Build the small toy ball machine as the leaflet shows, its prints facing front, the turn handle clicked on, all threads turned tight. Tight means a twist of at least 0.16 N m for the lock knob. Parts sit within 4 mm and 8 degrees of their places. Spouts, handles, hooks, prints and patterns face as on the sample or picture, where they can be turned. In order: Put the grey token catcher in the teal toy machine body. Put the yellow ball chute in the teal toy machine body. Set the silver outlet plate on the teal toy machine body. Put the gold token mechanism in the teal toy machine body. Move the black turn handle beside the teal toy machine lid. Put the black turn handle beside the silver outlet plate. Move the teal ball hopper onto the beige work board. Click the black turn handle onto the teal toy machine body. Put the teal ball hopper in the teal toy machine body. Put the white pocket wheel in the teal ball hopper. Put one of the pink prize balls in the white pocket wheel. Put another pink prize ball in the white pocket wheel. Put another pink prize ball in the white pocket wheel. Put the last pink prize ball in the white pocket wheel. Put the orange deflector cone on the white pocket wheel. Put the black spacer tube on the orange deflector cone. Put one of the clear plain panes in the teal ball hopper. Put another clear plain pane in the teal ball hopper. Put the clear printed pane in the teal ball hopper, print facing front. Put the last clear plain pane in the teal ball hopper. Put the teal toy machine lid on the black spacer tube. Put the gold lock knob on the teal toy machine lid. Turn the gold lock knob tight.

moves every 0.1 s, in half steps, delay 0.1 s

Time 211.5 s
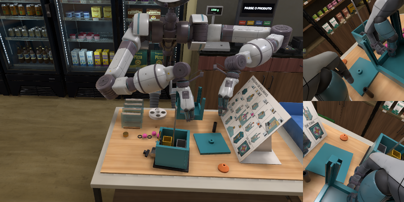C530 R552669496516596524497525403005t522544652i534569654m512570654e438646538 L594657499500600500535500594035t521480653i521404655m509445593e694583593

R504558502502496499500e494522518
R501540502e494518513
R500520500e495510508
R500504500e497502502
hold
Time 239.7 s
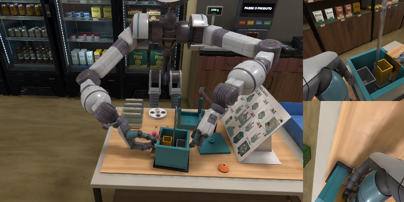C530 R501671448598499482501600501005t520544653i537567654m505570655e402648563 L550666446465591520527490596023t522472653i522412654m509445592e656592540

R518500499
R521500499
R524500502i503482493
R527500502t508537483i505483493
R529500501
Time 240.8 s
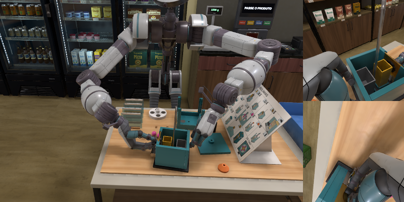C530 R502671447598499481501600501005t520544653i532569654m505569654e403649563 L549666446465592520527490596024t522472653i522411655m509445592e656592540

R508500502 Li500501499
R504500502
R501500502
R498500504
Li500499500
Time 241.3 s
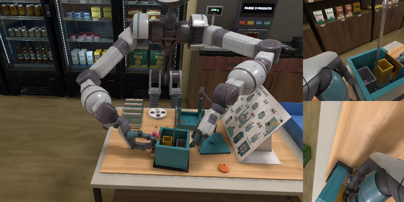C530 R501671447598499482501600501005t520544653i532569654m505569654e402649563 L550666446465591520527490596023t522472653i522412654m509445592e656592540

hold
hold
R497500502
hold
hold
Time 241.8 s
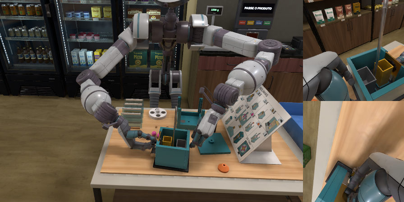C530 R501671447598499481501600501005t520544653i532570654m505569654e402648564 L550666446465591520527490596024t522472653i522412654m509445592e656592540

hold
Rt502519494i499491497m502491496
R499500503t499500500i500499500m500499500
Rt500499500i500501500m499500500
Rm499501500
Rt500500499i500501499
R496500500m500501499
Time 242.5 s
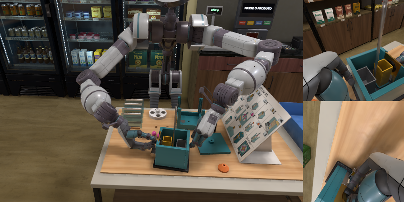C530 R501671448598499482501600501009t521542653i533572655m505571655e402648564 L550666446465591520527490596024t522472653i522412654m509445592e656592540

R488500503t500496499i499505499m499505499
R474500504t500492500i500510500m501510499
R464500506m503509500
R459500506t501496501i501505501
R473500505m503501501
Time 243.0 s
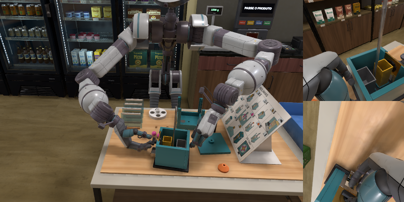C530 R496671449598499482501600501026t521535653i533581654m506581654e400648565 L550666446465591520527490596024t522472653i522412654m509445592e656592540

Ri501500500m502500500
hold
hold
R501492509501494506500t500499500i500501500m500502500 L509482499493504497500
R502484522502488511500 L517460501489510493500
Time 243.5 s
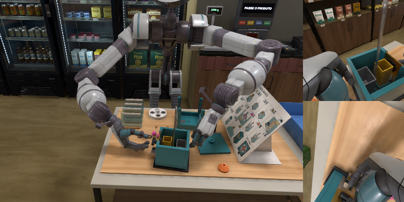C530 R493671449598500482500600501027t521534653i534581654m509581654e398648567 L550666446465592520527490596024t522472653i522412654m509445592e656592540

R505472535500480516500i500501500 L529436501483516492500
R508472544500476519500 L536424502479520492500e529468525
R512464547499472522500 L540414501476522491500e536466532
R516464549497470523500 L543410502473524491500e538470535
R520464549496468524500e498458473 L543410502471526492500e537476538
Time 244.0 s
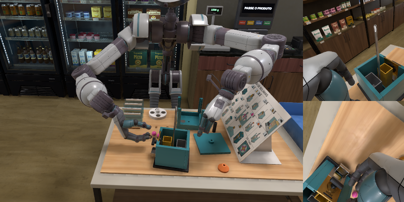C530 R496663461598517503483598499029t521533653i534582654m509583655e396639563 L560646445476597505544506590024t522472653i522412654m509445592e665584548

R525464548496468524500 L545408501473524493500e538480540
R531466547494468525500 L545406501472524496500e536482539
R538470547493468523500 L546414502472524496500e537490541
R544466541490468522500 L542420500475522497500e532496537
R546474540490470522500 L536434502480518498500e526502531
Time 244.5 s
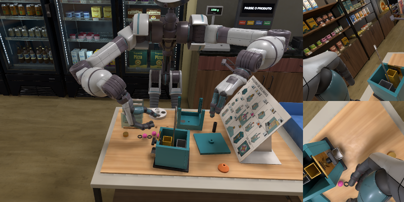C530 R502656473590536525466593487029t521533653i534582654m509583655e397632557 L571624445479597486561523576024t522472653i522412654m509445592e672580556

R550472535489470521500 L526448501484514500500e519500524
R556478534488470519500 L517466501489510502500e512500516
R559480532486468520500 L509484499
R563480527485470518500 L503492498498502501500
R564488524485470518500
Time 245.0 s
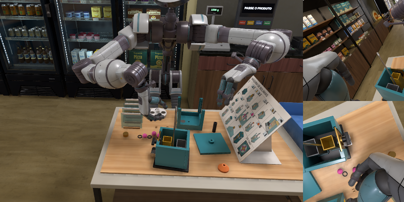C530 R515651483572555542456583467029t521533653i534582654m509583655e405625547 L576614445478595478568531567024t522472653i522412654m509445592e676580561

R566488521482470516500
R567488518481470514500
R568492520481470514500
R569494517481470514500e554476462
R569500517479470512500e554478465
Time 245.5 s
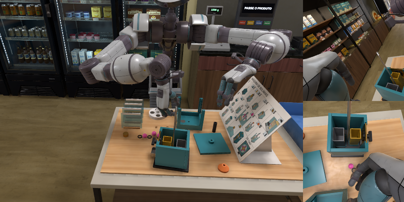C530 R532649488551571548457570442029t521533653i534582654m509583655e418620536 L576614445478595478568531567024t522472653i522412654m509445592e676581561

R567506518478470511500e550484470
R565514519477472509500e548492475 L500500500
R563520518476472507500e544496480
R560528517477470505500e537500484
R550542517477470505500
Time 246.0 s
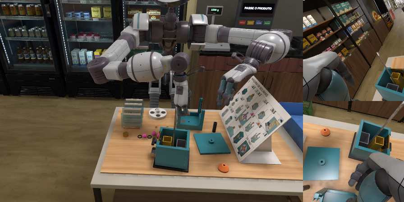C530 R548653493531584544470553420029t521533653i534582654m509583655e431616528 L576614445478595478568531567024t522472653i522412654m509445592e676580561

R540548511476472503500
R527552509478474502500
R514552508479476501500
R506544506483480499500
R501534502487486498500
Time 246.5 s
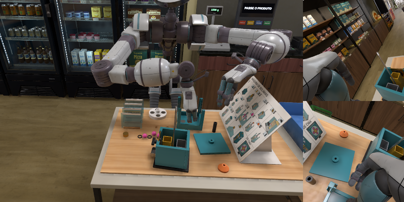C530 R555665495519593533490535407029t521533653i534582654m509583655e435620528 L576614445478595478568531567024t522472653i522412654m509445592e676580561

R500518500493492497500
hold
R500500500500500500500
hold
hold
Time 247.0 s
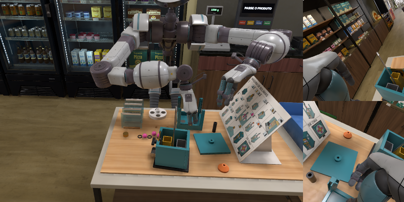C530 R556669495518594530495531405029t521533653i534582654m509583655e434622529 L576614445478595478568531567024t522472653i522412654m509445592e676580561

R495514503
R490530506
R488544507e486516511
R491548505e488516512
R495548503e495520510
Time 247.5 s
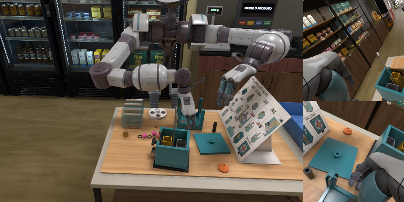C530 R553676496518594530495531405029t521533653i534582654m509583655e432625531 L576614445478595478568531567024t522472653i522412654m509445592e676580561

R499544503e498522508
R501532502
R502520499
R500512500
hold
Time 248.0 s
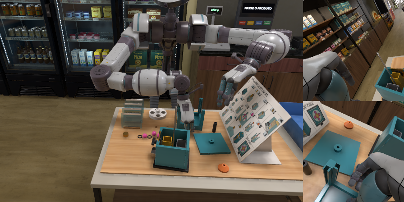C530 R553684496518594530495531405029t521533653i534582654m509583655e432629532 L576614445478595478568531567024t522472653i522412654m509445592e676580561

hold
hold
Rt500504500i500497500m500497500
Rt500505500i500496500m500495500
Rt500505500i500496500m500495500
Rt500505500i500496500m500495500
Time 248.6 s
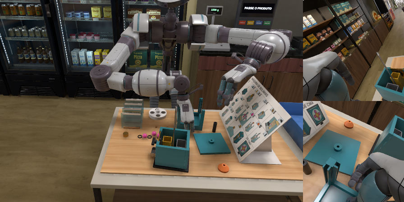C530 R553684497518594530495531405022t521537653i534579654m509579654e431629532 L576614445478595478568531567024t522472653i522412654m509445592e676580561

Rt500504500i500496500m500495500
Rt500504500i500496500m500495500
Rt500504500i500495500m500495500
Rt500504500i500495500m500495500
Rt500499500i500495500m500499500
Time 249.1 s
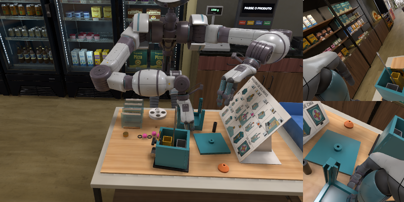C530 R553684497518594530495531405010t522542653i534573655m509573655e431629532 L576614445478595478568531567024t522472653i522412654m509445592e676580561

Rt500499500i500495500
Rt501514496i499495498m500493497
Rt503529489i498490495m499487494
Rt505539483i497485493m498483491
Ri497484493
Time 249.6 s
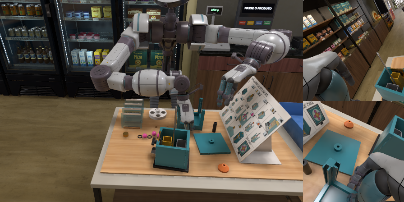C530 R553684497518594529495531405005t522545653i534570654m509570654e431629532 L576614445478595478568531567024t522472653i522412654m509445592e676580561

Rt504535484
R500498500500500500500
hold
hold
R500486500
R500472500
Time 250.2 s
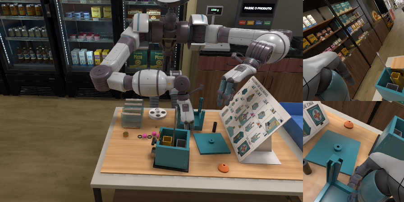C530 R553684497518594529495530405005t521545653i534570654m507570654e431629533 L576614445478595478568531567024t522472653i522412654m509445592e676580561

R502454499 L500500500
R500444500
R499440498e500468488
R499446498e501468490
R500466500e501480495
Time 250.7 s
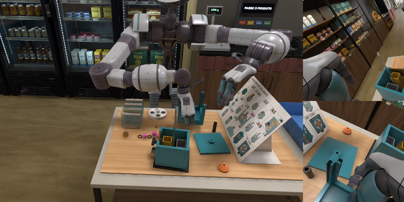C530 R553673496518594529495530405005t521545653i534570654m507570654e431624531 L576614445478595478568531567024t522472653i522412654m509445592e676581561

Re501492497
hold
hold
R500482500500502500500
R500464500
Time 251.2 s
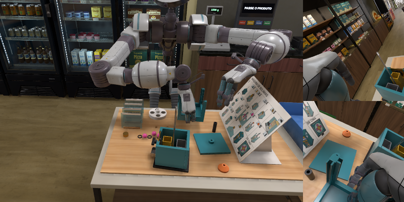C530 R553669496518594529495530405005t521545653i534570654m507570654e432622530 L576614445478595478568531567024t522472653i522412654m509445592e676580561

R501438502496502500500
R498422501494502501500e502458487
R499402498493502500500e502444485
R496392493494502501500t504534485i496483493m500483491e502440485
R493388485e505440485
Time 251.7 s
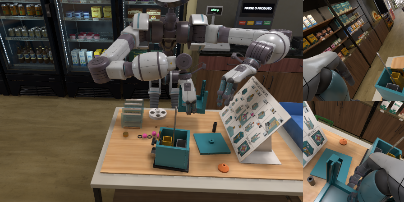C530 R553653496519595524493526404005t521545653i534570654m507570654e432614527 L576614445478595478568531567024t522472653i522412654m509445592e676580561

R490388476e504438488
R484394463e498440492
R477400451502502499500e499444494
R472412438e496452498
R467420426502502499500e499456498
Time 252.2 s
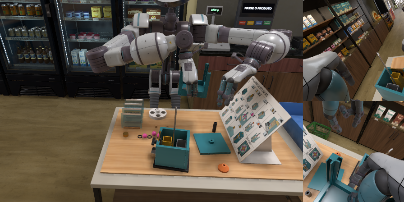C530 R549623487519596522492524403005t521545653i532571654m506570654e432596525 L576615445478595478568531567024t522472653i522412654m509445592e676581561

R462432415e497460499
R459450410503502501500e499470498
R457462402e502476499
R457472398500502500500e502480499
R456484396e506486499
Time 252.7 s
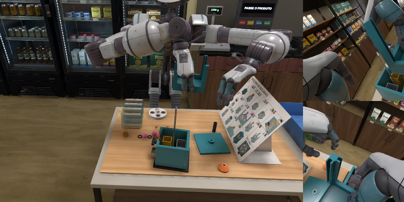C530 R540610467519595524491526404005t521545653i532571654m506570654e432589524 L576615445478595478568531567024t522472653i522412654m509445592e676581561

R454494397500504500500e510492497
R456494396e516490495
R455502399e521492492
R462500406e524488493
R467500422498502501500
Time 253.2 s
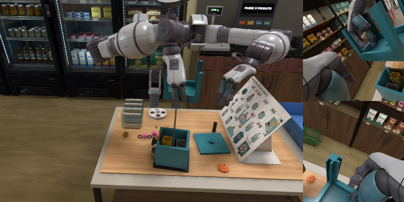C530 R528608440519595524489526404005t521545653i532571654m506570654e436586523 L576614445478595478568531567024t522472653i522412654m509445592e676581561

R476500442
R483500461
R490500480
hold
R500500500
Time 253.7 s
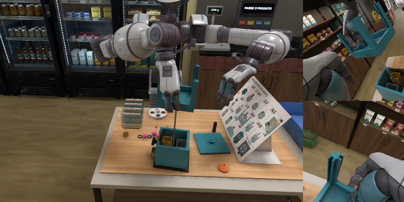C530 R522608426519595523488526404004t521545653i532570654m506569653e441584521 L576614445478595478568531567024t522472653i522412654m509445592e676581561

Rt503534485m501484492
hold
R503506501496500498500
R504514502493500497500
R502520503493498497500
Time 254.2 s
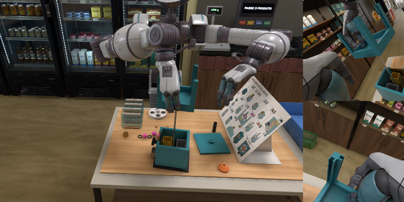C530 R523609426520596521489523403004t521545653i532570654m508570653e439586522 L576614445478595478568531567024t522472653i522412654m509445592e676581561

R500516504493498497500
R502508503496498498500
hold
hold
hold
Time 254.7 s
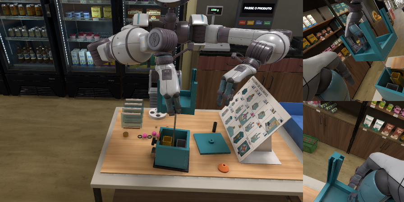C530 R523612426521596517490519402004t521545653i532570654m508570653e437588523 L576614445478595478568531567024t522472653i522412654m509445592e676581561

R497500499
R497502499501502502500
hold
R500500500501502502500
R500500500501504502500
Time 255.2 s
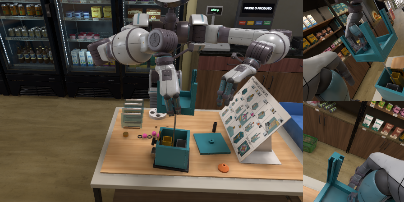C530 R523612426520596517489519402004t521545653i532570654m508570653e437589523 L576614445478595478568531567024t522472653i522412654m509445592e676581561

R500502500
R500508500
R498514501501500502500
R498518501
R500518500
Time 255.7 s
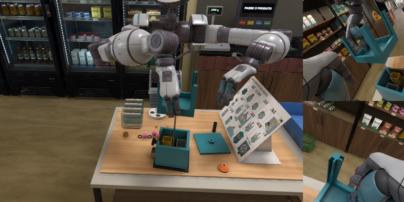C530 R523614426519597516487519403004t521545653i532570654m508570653e437589522 L576614445478595478568531567024t522472653i522412654m509445592e676581561

R500516500
R501512502
R501510502
R500508500
R500506500
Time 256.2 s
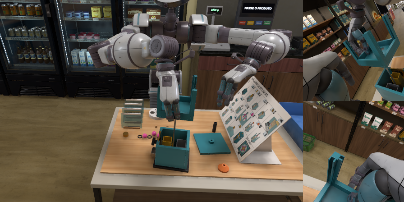C530 R523618426519597516487519403004t521545653i532570654m508570653e437592523 L576614445478595478568531567024t522472653i522412654m509445592e676581561

hold
hold
hold
R498512501e497500502
R498528501e493508504
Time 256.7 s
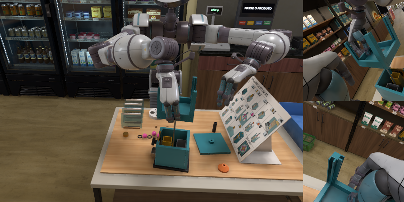C530 R523619426519597516487519403004t521545653i532570654m508570653e437592523 L576614445478595478568531567024t522472653i522412654m509445592e676581561

R500546500
R500558500502500499500
R500564500
R500564500
R503564501e494530506
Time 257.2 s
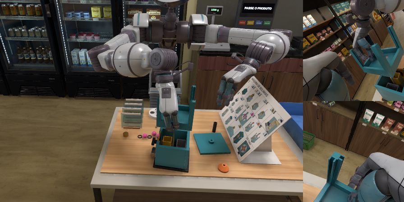C530 R523632426519597517487519403004t521545653i532570654m508570653e435598524 L576615445478595478568531567024t522472653i522412654m509445592e676580561

R501564502e494528506
R501562502e496530505
R500558500e499530505
R502548499e499524505
R502530499e500516504
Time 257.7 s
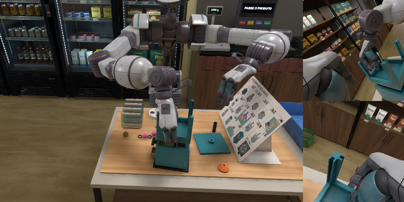C530 R523648427519597517487519403004t521545653i532570654m508570653e434606525 L576615445478595478568531567024t522472653i522412654m509445592e676581561

R501516502e499508503
hold
hold
hold
R500498500500500500500
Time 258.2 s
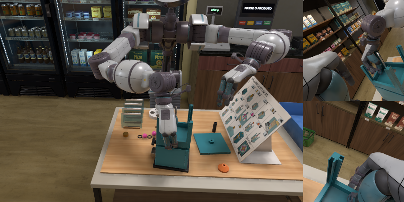C530 R523653426519597517487519403004t521545653i532570654m508570653e434608525 L576614445478595478568531567024t522472653i522412654m509445592e676580561

R500498500497502499500
R498496501496502500500
hold
R498496501498500501500
R500498500498500501500t502534486m499485493
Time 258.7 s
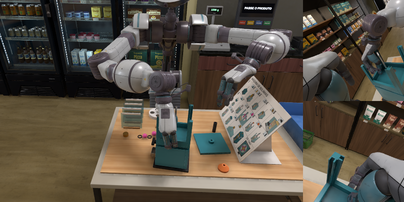C530 R523652426519597513487516402004t521545653i532570654m508570653e433608526 L576614445478595478568531567024t522472653i522412654m509445592e676580561

R500502500
R500508500
R498508501
R499506503502500499500
R500504500504500500500
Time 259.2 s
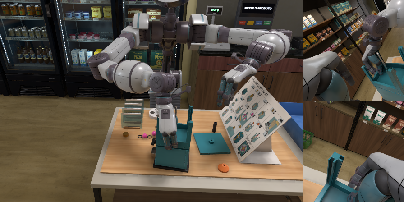C530 R523654427519597513487515402004t521545653i532570654m509570654e433609526 L576614445478595478568531567024t522472653i522412654m509445592e676580561

R500506500506500499500
R501502497
R499504498504500500500
hold
R500500500502500499500
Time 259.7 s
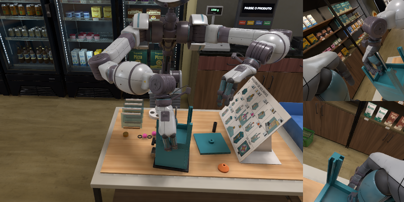C530 R523655426519597516487519403004t521545653i532570654m509570654e434610526 L576614445478595478568531567024t522472653i522412654m509445592e676580561

hold
hold
R501500502500500500500t501526490i498487495m499488495
Rt500509497i500496498m500496498
Rt500499500i500501500m500501500
hold
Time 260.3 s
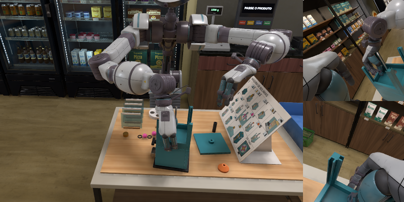C530 R523655427519597516487519403006t521544653i533570654m508570654e434610526 L576614445478595478568531567024t522472653i522412654m509445592e676580561

Ri499501500m500501500
Rt500500499m500501500
Rt500498500i500503500m500503500
Rt500493500i501507500m500507500
Ri501507500
Rt500496500i501504500m500504500
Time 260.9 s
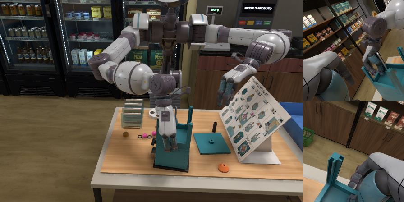C530 R523655427519597516487519403020t521538653i533578654m509578654e434610526 L576614445478595478568531567024t522472653i522412654m509445592e676580561

Rt501500500i501500500m500501500
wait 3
R500498500
R500490500
R500478500
R500462500
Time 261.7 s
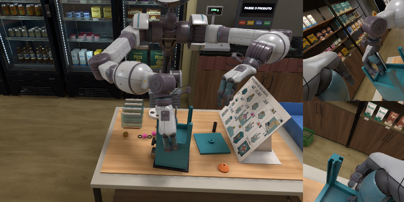C530 R523654427519597516487519403020t522538653i534578654m509579654e434609526 L576614445478595478568531567024t522472653i522412654m509445592e676580561

R500448500
R500432500e500460493
R500422500
R499414498
R500418500
